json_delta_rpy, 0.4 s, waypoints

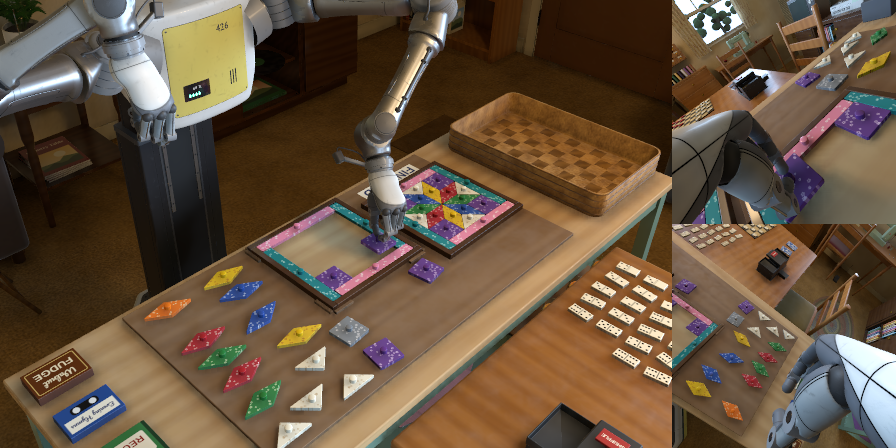R 444 -352 452, -37 0 -93, 93 0 -37, 11, tips 17 31 122, 18 70 123, 7 47 80, -10 44 71. L 575 100 53, 2 -14 -99, -94 32 -7, 0, tips 18 -40 122, 19 -62 124, 7 -47 74, -11 -45 66. Base. Camera 1460 -905 1092, -57 56 -60, 70 71 0

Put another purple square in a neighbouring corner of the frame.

{"right": {"position": {"x": 0.4, "y": 0.1, "z": -0.1}, "rotation": {"roll": -0.1, "pitch": 0.0, "yaw": 0.0}, "thumb": {"thumb_x": -0.2, "thumb_y": -0.4, "thumb_z": -0.3}, "index": {"index_x": -0.5, "index_y": 0.3, "index_z": 0.0}, "middle": {"middle_x": -0.2, "middle_y": 0.0, "middle_z": 0.4}, "ring": {"ring_x": 0.0, "ring_y": 0.0, "ring_z": -0.1}}, "left": {"position": {"x": 1.1, "y": 2.5, "z": -18.8}, "rotation": {"roll": 0.9, "pitch": -0.7, "yaw": -0.5}, "thumb": {"thumb_x": -0.3, "thumb_y": -2.6, "thumb_z": -0.8}, "index": {"index_x": 0.0, "index_y": 1.9, "index_z": -1.9}, "middle": {"middle_x": -0.1, "middle_y": 0.0, "middle_z": 0.6}, "ring": {"ring_x": 0.0, "ring_y": 0.0, "ring_z": -0.1}}}
